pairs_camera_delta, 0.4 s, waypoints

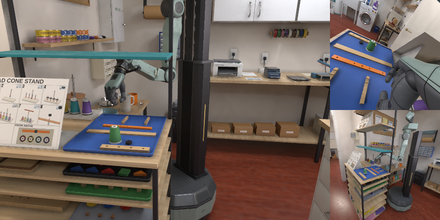R -249 -33 1328, 7 97 25, -45 25 -86, 14, tips 22 33 128, 23 80 131, 8 52 89, -13 48 80. Base. Camera 1327, 0 -95 -31

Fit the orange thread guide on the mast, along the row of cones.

position x=+40 y=+69 z=-49 rotation rx=+1.0 ry=-11.3 rz=-1.8 grip=-1 thumb thumb_x=+0 thumb_y=+0 thumb_z=+0 index index_x=+0 index_y=+0 index_z=+0 middle middle_x=-1 middle_y=+0 middle_z=+0 ring ring_x=+0 ring_y=+0 ring_z=+0 | base forward=+0 left=+0 turn_left=+0.0
